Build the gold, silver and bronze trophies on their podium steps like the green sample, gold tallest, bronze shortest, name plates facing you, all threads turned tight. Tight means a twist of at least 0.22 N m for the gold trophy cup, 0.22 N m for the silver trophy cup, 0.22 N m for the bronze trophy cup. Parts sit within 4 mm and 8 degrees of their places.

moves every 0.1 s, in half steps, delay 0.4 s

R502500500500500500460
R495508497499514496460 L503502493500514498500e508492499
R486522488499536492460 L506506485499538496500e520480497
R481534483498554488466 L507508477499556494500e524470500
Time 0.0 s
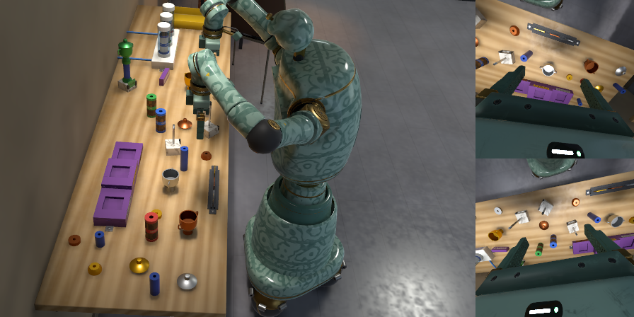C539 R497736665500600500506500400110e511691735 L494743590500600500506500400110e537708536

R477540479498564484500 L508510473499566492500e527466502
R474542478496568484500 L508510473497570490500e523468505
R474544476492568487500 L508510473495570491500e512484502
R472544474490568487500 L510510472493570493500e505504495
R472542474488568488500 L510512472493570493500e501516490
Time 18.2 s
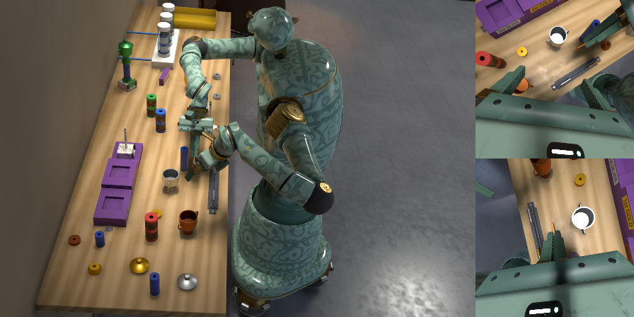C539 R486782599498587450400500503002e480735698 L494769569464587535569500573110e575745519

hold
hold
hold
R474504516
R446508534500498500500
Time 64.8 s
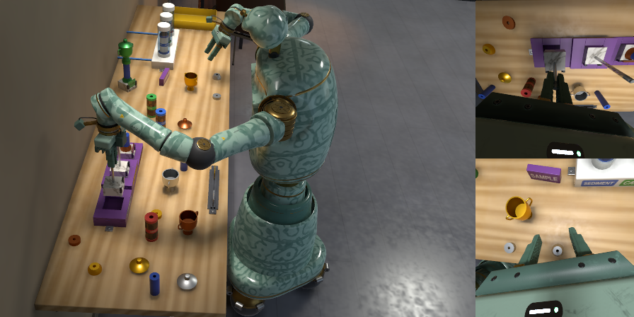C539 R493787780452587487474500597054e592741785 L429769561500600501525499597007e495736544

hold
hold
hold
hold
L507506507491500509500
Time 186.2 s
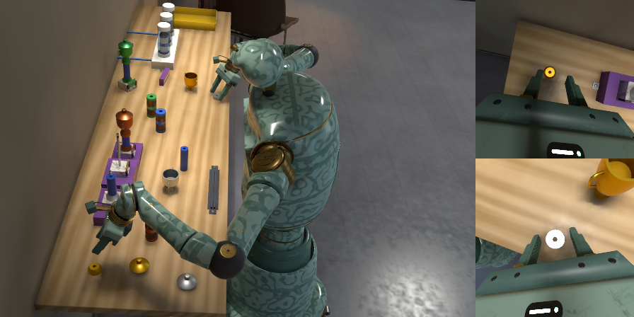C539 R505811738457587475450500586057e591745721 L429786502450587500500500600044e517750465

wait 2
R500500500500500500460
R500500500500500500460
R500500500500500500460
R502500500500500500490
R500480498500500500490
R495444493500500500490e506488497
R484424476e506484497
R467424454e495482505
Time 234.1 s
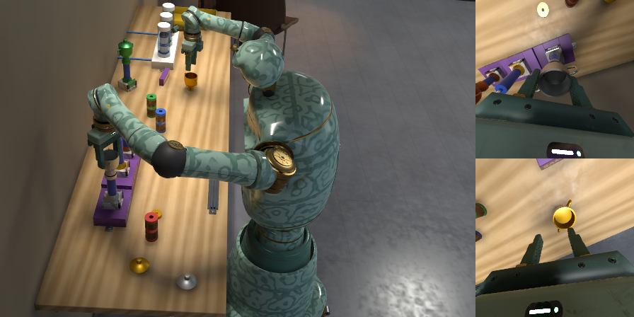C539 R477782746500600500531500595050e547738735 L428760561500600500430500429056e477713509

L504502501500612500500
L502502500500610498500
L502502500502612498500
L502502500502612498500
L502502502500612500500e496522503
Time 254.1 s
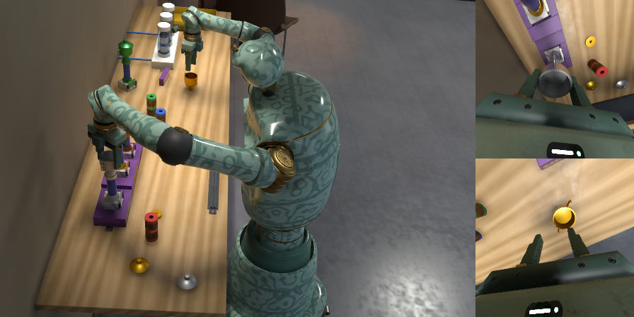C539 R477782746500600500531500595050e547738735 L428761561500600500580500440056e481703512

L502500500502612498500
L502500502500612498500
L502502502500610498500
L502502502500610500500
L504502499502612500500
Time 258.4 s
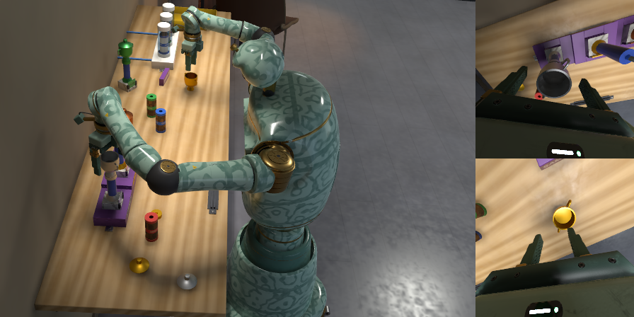C539 R477782746500600500531500595050e547738735 L429761560500600500531500595102e475723508

hold
hold
hold
L502498500500500500460
L502498500500500500460
L500498500500500500460
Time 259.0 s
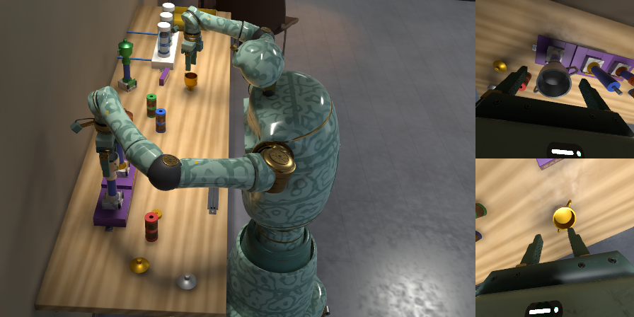C539 R477782746500600500531500595050e547738735 L429762561500600500500500600102e476721508

hold
L502500500
L502500500500500500460
L502500498500500500460
L500500500500500500460
L500500500498504500490
L502500500498526500490
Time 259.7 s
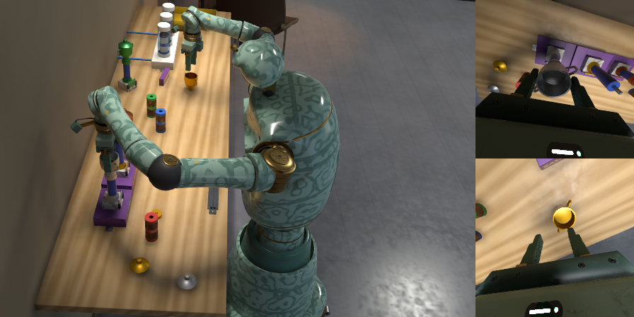C539 R477782746500600500531500595050e547738735 L429761561500600500499500600056e476721508

L502500498500548500490
L500500498500558500500
L500500500500558500500
L500500500500558502500
L500500500500558502500
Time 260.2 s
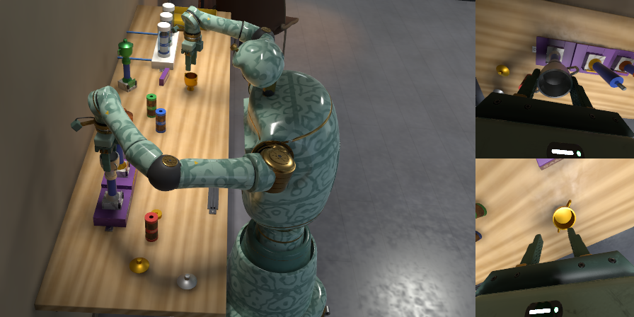C539 R477782746500600500531500595050e547738735 L429761560500600500518500598056e475722508

L500500500500546502500
L500500500500532502500
L500500500500518502500
hold
hold
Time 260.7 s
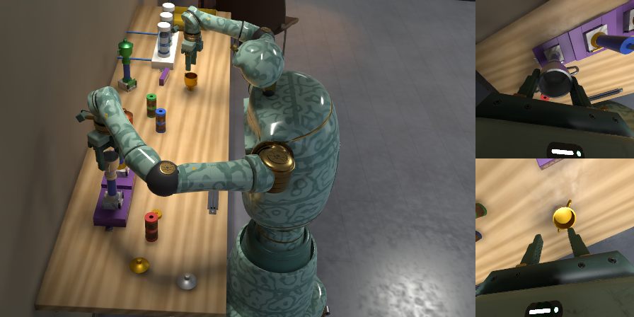C539 R477782746500600500531500595050e547738735 L429761560500600500565500576056e474727509

L500500500500502502518
hold
hold
hold
L502492500
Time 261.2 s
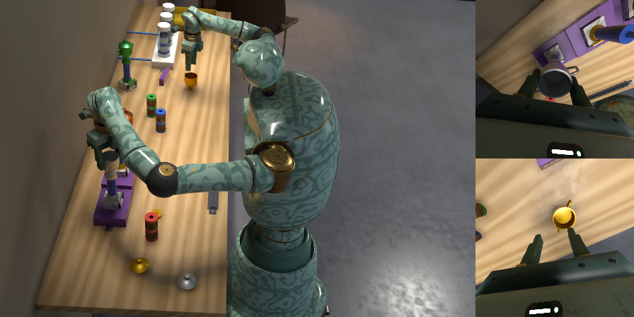C539 R477782746500600500531500595050e547738735 L429761560500600500570500572061e474728509

L502458500
L504428497500496500500
L524450484507480507500
L544492469513462516500
L555522460515450522500
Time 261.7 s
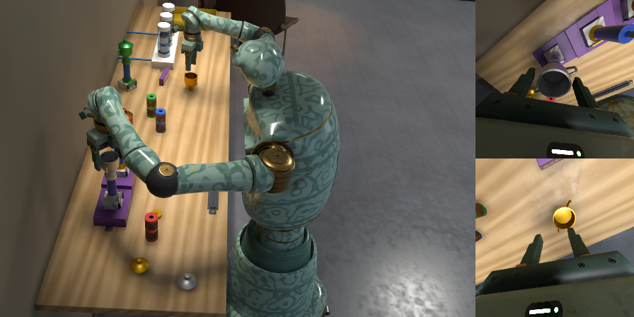C539 R477782746500600500531500595050e547738735 L429760560500600500570500571074e474728509

L559538463514444524500
L561544477512442525500
L563546489508442527500
L563546505504444528500
L562548521504446526500
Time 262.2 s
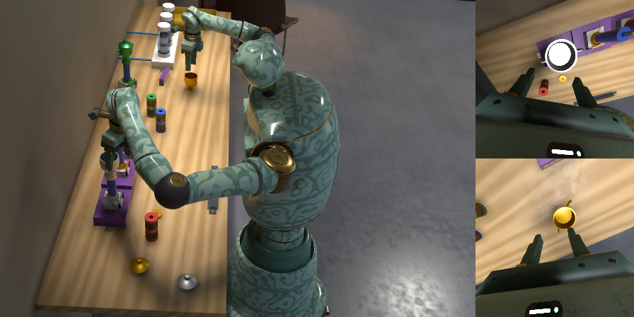C539 R477782746500600500531500595050e547738735 L440756553482598507540501591074e484725490

L554560526501454522500
L544574524499462518500
L531582518498472512500
L522588511499482508500
L515594506499490504500
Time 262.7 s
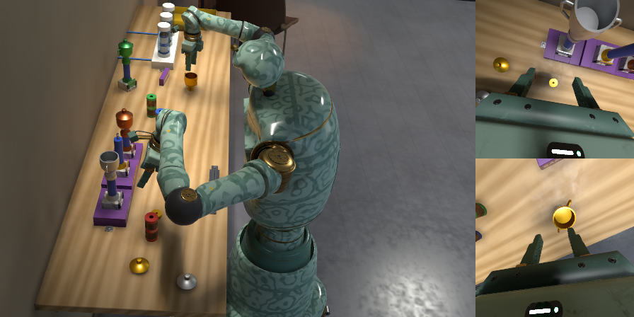C539 R477782746500600500531500595050e547738735 L456771555457590495490500600074e488726486

L508592503
L504580501e498570502
L502562500
L502534498
hold
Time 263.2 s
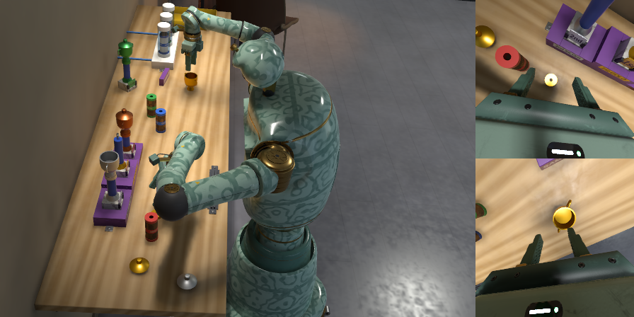C539 R477782746500600500531500595050e547738735 L461796558452587486474501597074e480737495

hold
hold
hold
hold
hold
L500510500500500502482
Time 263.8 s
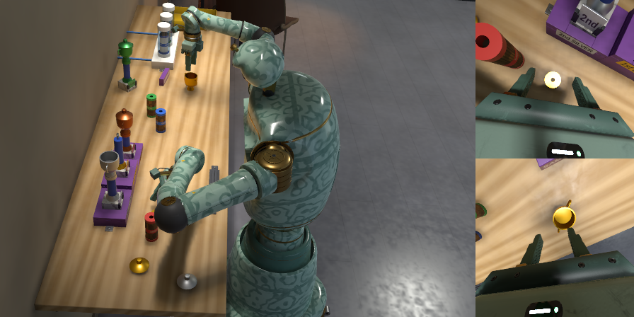C539 R477782746500600500531500595050e547738735 L461804558452587487475501597074e481745494

L500522500
L502528500
L502526498
L502514498
hold
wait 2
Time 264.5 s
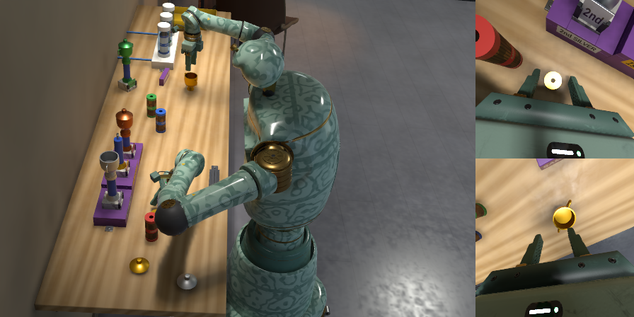C539 R477782746500600500531500595050e547738735 L461809558451586487474500597056e482749495

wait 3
L500500500500498500460
L500500500500498500460
L502500500500500500460
L502498500500502500490
L500478502502500500490
L495444507502500500490
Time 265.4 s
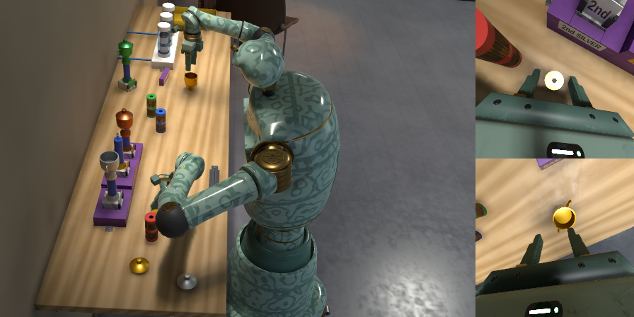C539 R477782746500600500531500595050e547738735 L461810558451586486474500596042e482749495

L490418516500500500500
L482408527
L472410541
L464418554
L458424561
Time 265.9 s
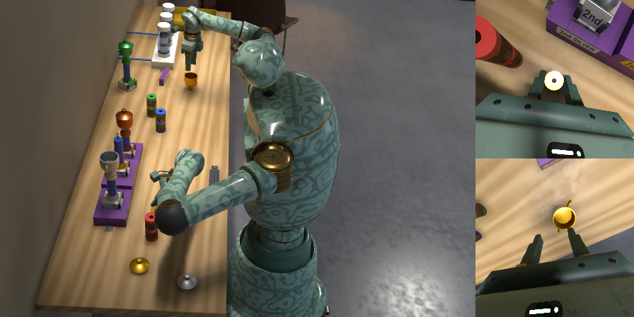C539 R477782746500600500531500595050e547738735 L460802559451586488474499597035e480741495

L455428563
L455430565
L457430565
L457430563
L455430563e494474566
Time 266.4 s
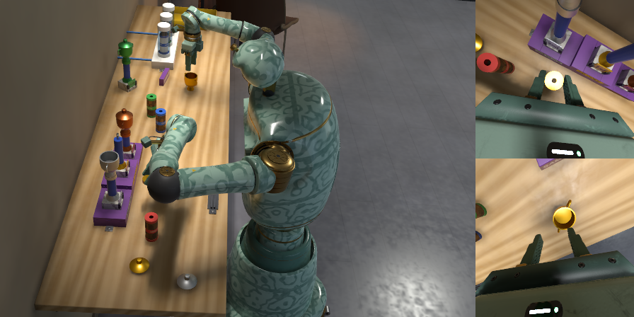C539 R477782746500600500531500595050e547738735 L451779572452587487474500597035e474724509

L458436559e496480565
L467446549e500480555
L478462532e501486536
L490484512e500496514
L498498500500500500500e498504502
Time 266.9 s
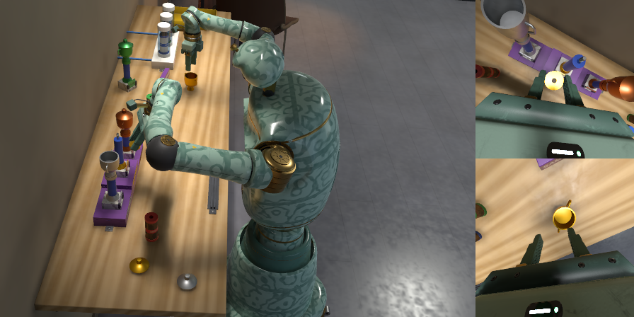C539 R477782746500600500531500595050e547738735 L439760590452587487474500597035e472715528

Le500502498
L502498500
hold
hold
hold
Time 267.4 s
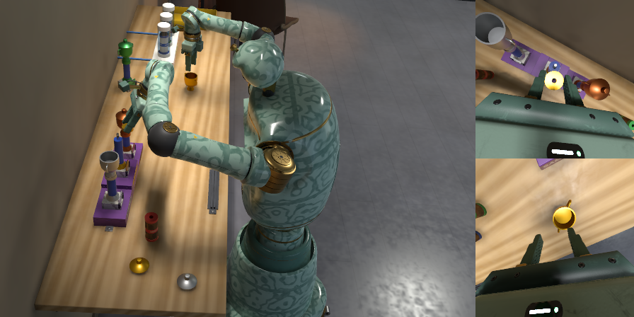C539 R477782746500600500531500595050e547738735 L435754596452587487474500597035e472714532

L481504493
L462506487
L464506487
L475504492
L489504496
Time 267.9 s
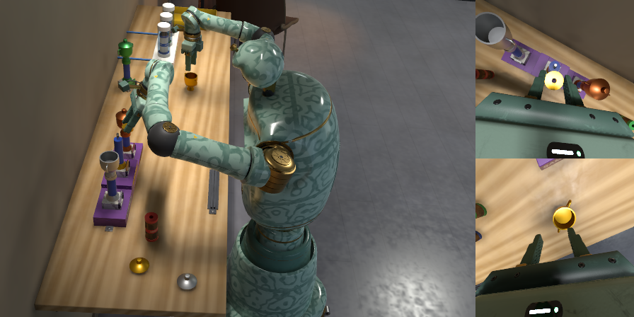C539 R477782746500600500531500595050e547738735 L434754596452587487474500597035e472714532

L498506498
L500510500
L502512500
L502516500
L502520500
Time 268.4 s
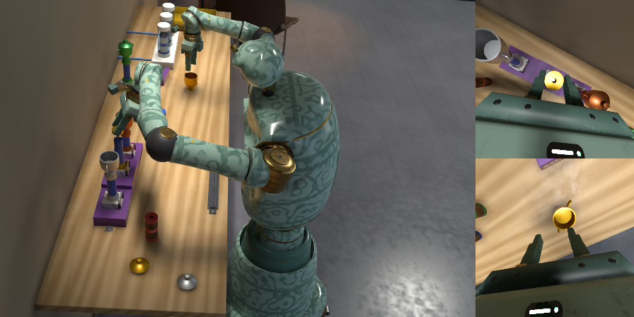C539 R477782746500600500531500595050e547738735 L427756594452587487474500597035e471718532

L502522500
L502520498
L502512500
hold
hold
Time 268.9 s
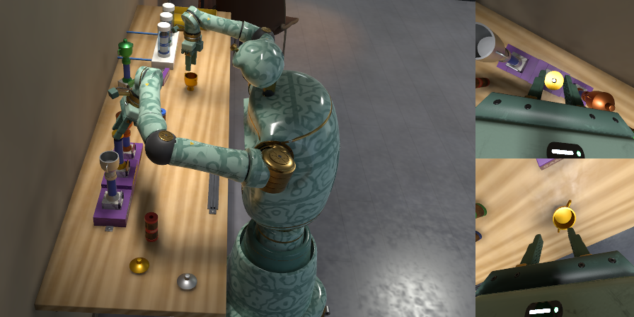C539 R477782746500600500531500595050e547738735 L427760594452587487474500597035e471721531

hold
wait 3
R500500500500502500528 L500502500500500500515
hold
hold
R502498500 L502498500
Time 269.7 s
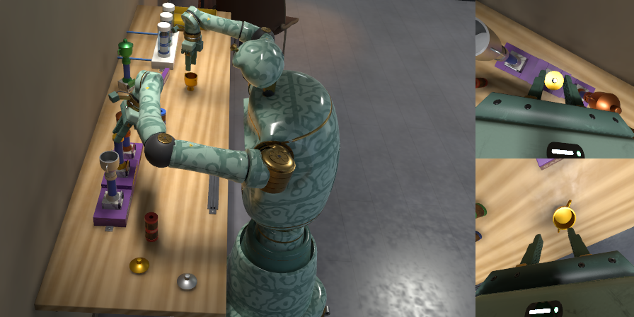C539 R477782746500600500531500595050e547738735 L427762593452587487474500597035e470722531

R503508506 L502476500
R501528518 L500436498
R502540524 L513438480500490500500
R502538524 L534482444500472500500
R500524516500500502500 L548518416500460500500
